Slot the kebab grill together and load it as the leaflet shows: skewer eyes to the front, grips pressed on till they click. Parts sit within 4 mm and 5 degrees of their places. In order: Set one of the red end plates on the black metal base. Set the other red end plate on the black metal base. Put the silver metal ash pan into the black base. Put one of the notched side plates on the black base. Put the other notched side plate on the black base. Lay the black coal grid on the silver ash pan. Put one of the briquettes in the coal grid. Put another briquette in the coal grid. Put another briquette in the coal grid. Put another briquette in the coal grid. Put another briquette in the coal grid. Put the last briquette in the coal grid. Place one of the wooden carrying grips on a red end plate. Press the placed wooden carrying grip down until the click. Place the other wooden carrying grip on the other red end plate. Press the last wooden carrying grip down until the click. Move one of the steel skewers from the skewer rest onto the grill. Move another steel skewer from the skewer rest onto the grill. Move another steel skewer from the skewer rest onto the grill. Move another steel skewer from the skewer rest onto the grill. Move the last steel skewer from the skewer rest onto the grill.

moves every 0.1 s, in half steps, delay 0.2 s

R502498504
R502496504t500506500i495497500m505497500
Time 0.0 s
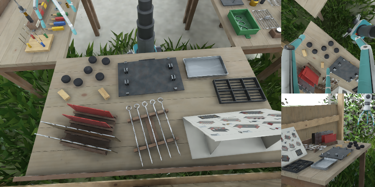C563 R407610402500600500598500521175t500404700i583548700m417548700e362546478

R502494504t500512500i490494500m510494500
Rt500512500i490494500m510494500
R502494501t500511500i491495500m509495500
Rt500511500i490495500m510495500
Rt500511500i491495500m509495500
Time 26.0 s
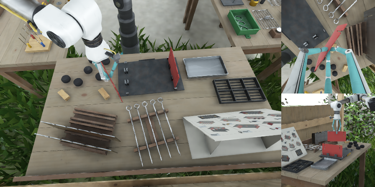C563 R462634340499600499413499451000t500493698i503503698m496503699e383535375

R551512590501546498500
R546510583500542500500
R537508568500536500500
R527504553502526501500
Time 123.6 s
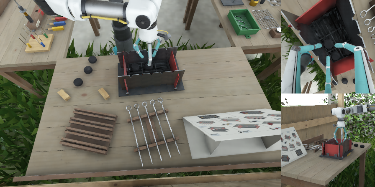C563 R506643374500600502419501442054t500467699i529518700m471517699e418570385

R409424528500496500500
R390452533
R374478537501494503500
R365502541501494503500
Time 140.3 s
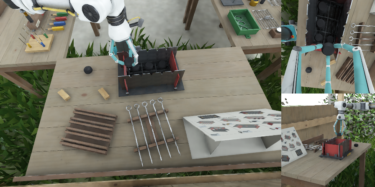C563 R486630358509600497479499402044t500471699i525514699m476514699e394564385

R638532507497470494500
R629546506499472495500
R611562505499476495500
R588578505498480496500
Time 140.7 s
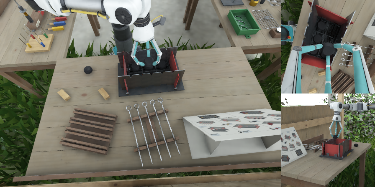C563 R509633358513599498496498400044t500471699i525514699m476514699e414565384

R561584503498486496500
R537582503
R520570502
R508560502
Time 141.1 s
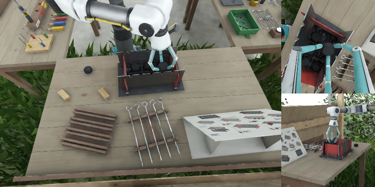C563 R524644359515599499508498400044t500471699i525514699m476514699e428571386

R503550502
R501546503
R501536503
hold
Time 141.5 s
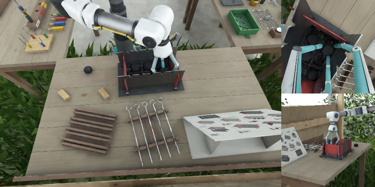C563 R527655359516599499509498400044t500471699i525514699m476514699e431576388

hold
hold
hold
Rt500506499i491494498m509495498
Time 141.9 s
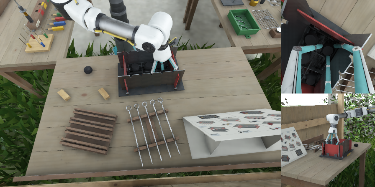C563 R527659359516599499509497400044t500471699i525514699m476514699e431578388

Rt500499500i500499500m500499500
R501496503i501500500m499500500
R501494503t500498500i501501500m499500500
R501492505t500497500i501501500m499501500
R501486505t500496500i502501500m498501500
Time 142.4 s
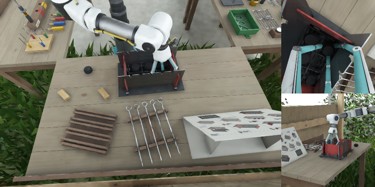C563 R527659359516599499509497400047t500471699i527515700m475515700e431578388

R501474503
R499456502m497502500
R496434502m498501500
R490416506t500500501
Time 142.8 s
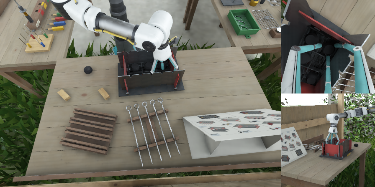C563 R527658359516599499509497400052t500467699i529517700m473516700e431578388

R470406508501498503500
R446406512
R416414516500496504500
R391426519500496504500
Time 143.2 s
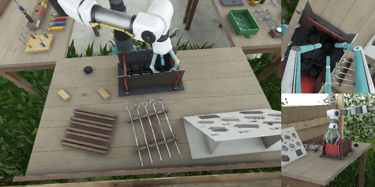C563 R525647359516599499509497400054t500466700i529517700m471517700e428572386

R372440524501496505500
R364454527500496507500
R358464528502496508500
R357472530502496508500
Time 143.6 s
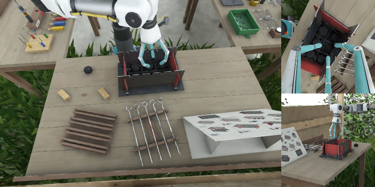C563 R510635361514599499511497401054t500467700i529517700m471517700e413566384

R355478529502496508500
R355482529502496508500
R355486529500494507500
R355488529500494507500e372486541
